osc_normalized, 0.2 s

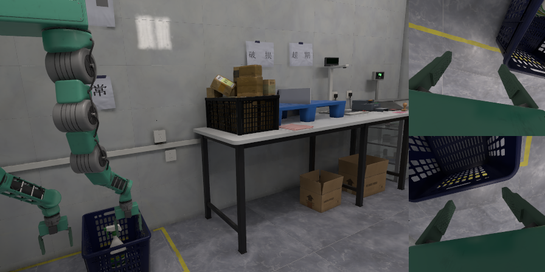R 282 -379 354, 0 0 -100, 0 -100 0, 104. L 319 -55 354, 0 0 -100, 0 -100 0, 104. Base. Camera -929 -250 1047, 88 -43 -18, -45 -89 -5

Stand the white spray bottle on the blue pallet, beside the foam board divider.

[0.000, 0.000, 0.000, 0.000, 0.000, 0.000, -1.00, 0.000, 0.000, 0.000, 0.000, 0.000, 0.000, -1.00, 0.298, 0.006, 0.034]
